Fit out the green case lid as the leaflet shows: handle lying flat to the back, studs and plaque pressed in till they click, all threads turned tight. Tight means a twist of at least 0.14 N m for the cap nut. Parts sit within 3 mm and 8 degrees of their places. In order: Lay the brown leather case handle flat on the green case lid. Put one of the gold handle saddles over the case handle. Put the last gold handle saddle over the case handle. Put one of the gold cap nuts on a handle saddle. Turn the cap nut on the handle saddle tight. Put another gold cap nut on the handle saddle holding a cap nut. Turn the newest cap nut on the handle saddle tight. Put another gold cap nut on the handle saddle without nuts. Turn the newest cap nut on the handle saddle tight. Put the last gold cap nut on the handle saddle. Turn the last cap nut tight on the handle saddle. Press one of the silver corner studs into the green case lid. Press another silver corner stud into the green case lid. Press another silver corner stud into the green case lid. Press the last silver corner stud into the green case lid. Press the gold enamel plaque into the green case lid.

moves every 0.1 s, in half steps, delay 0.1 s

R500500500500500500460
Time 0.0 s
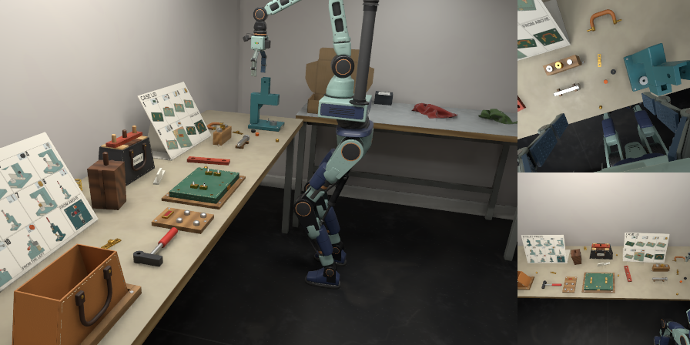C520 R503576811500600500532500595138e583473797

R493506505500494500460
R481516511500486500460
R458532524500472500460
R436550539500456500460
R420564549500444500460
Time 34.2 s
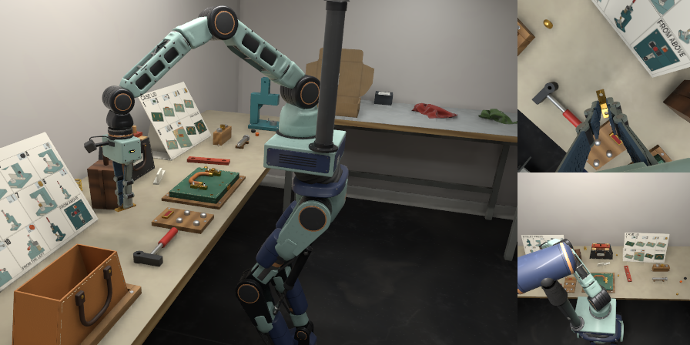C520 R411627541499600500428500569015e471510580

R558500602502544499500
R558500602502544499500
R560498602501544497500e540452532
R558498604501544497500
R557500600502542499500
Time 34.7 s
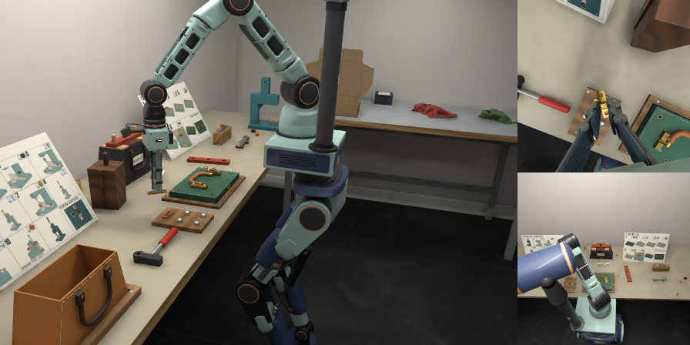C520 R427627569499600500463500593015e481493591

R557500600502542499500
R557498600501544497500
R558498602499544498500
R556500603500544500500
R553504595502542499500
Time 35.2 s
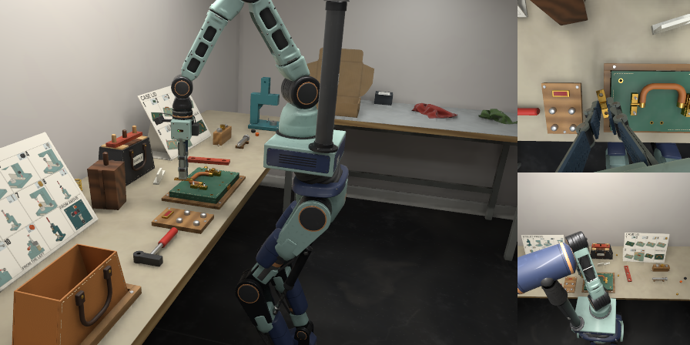C520 R443627597499600499504501600015e491484602

R546510583502538499500
R531522553502522499500
R512528521501506497500
R501520504
hold
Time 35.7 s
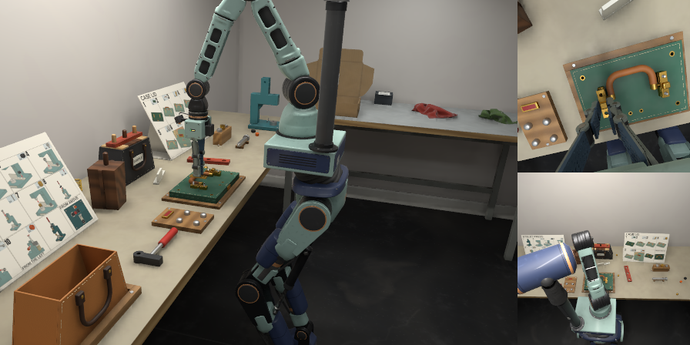C520 R452632612500600500526500596015e492483609

hold
R502508499
R504518499500502500500
R504522499
R502520499
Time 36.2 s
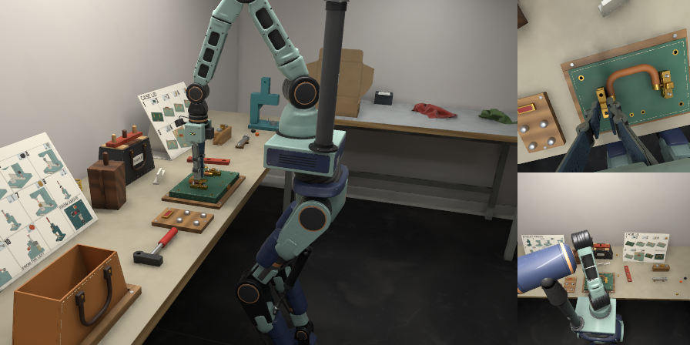C520 R452634612500600500527500596015e489484609

R500518500
R500514500
R499508498
hold
R500500500
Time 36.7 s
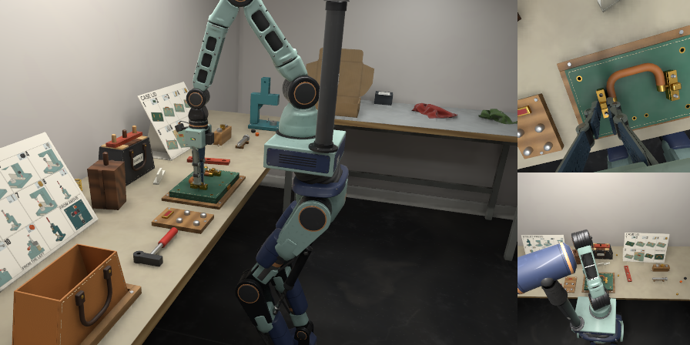C520 R452638612499600500527500596015e485487609

hold
R500500500500500500510
R500500500500500500509
hold
hold
hold
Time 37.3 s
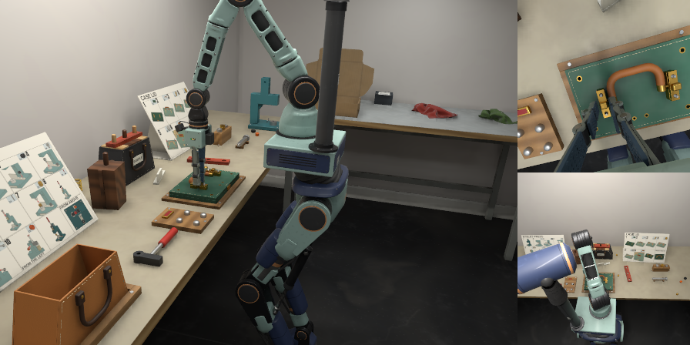C520 R452638612499600500527500596024e485487609

hold
R500484500
R498466505500498500504
R486450525501490502500
R472446549500480500500
R456464576500470500500
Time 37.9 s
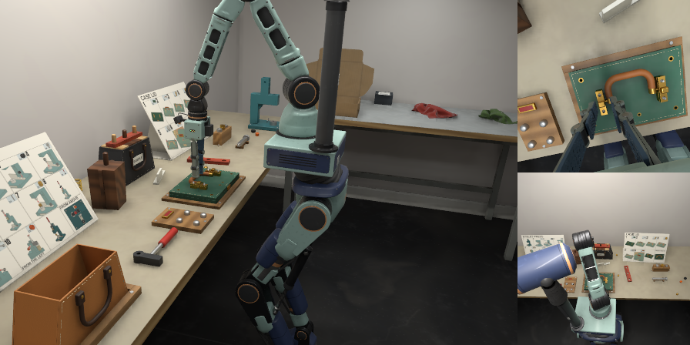C520 R450630615499600500522500598028e490483610

R445490593500464500500
R440502602499460498500
R440502602500460500500
R441500604501460502500
R441500604503460501500e469530554
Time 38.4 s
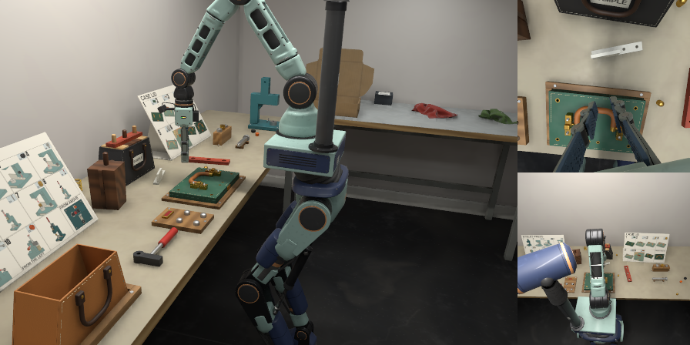C520 R435627642500600499486500599028e486486626

R440500602503460501500e468534552
R437500599501458502500e472540557
R433500600501454502500
R432502596501454502500
R425500590501458502500
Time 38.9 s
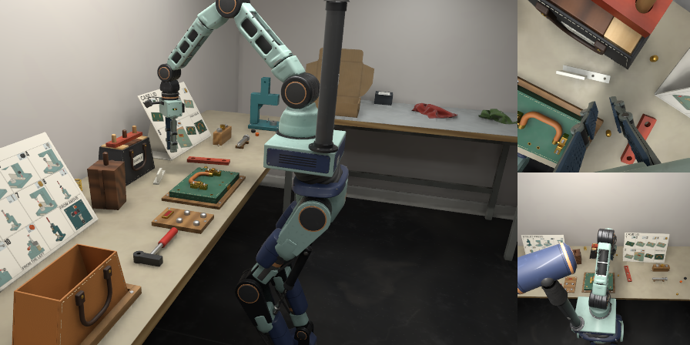C520 R418627670500600500448500585028e478497642

R419500586501462502500
R409502575501464502500
R402508565501464502500
R418534548501470504500
R440558533503478503500
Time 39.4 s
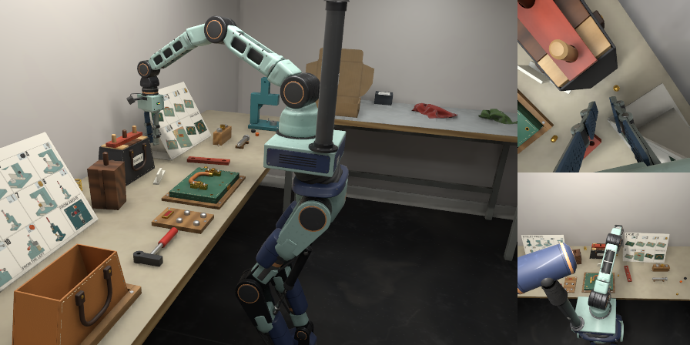C520 R395628691501600499421501561028e467519657

R464556518503488503500
R484542504501496504500
R497518499
R499506498
hold
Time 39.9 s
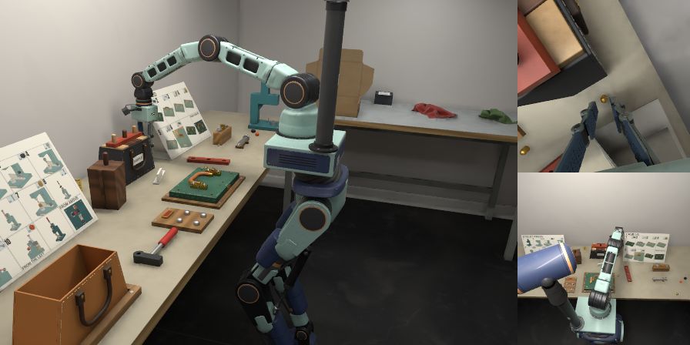C520 R389639694500600500416500555028e462535660

hold
R500506500500490500500
R500514500500482500500
R501528502500476500500
R501538502500474500500
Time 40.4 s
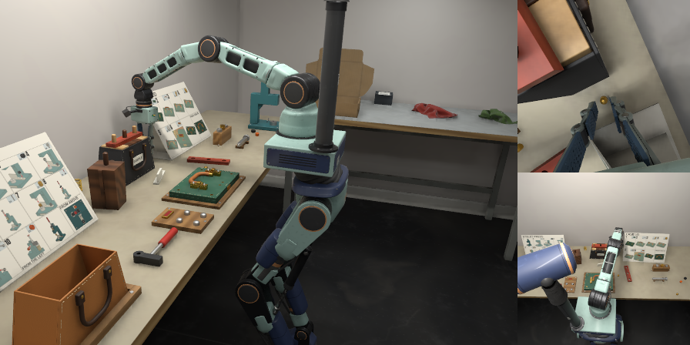C520 R389641694500600500412500547028e462535660

R501536502500484500500
R500530500
R500516500
hold
hold
